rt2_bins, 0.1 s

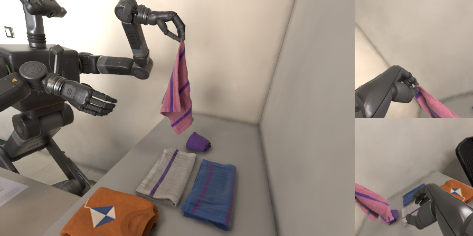R 485 -59 1081, 39 83 -41, 91 -42 0, 36, tips 15 22 124, 21 72 125, 4 72 125, -13 73 122, -28 75 110. L 604 190 1289, 58 27 -77, -70 -33 -64, 0, tips 17 -46 122, 22 -60 126, 4 -52 123, -13 -51 122, -28 -53 109. Base. Camera 954 -517 1304, -38 83 -40, 89 45 9

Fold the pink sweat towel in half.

0 128 128 128 128 128 128 161 128 128 128 128 128 128 128 128 128 128 128 128 128 128 128 128 128 128 128 128 123 255 128 128 128 128 128 128 128 128 128 128 128 128 128 128 128 128 128 128
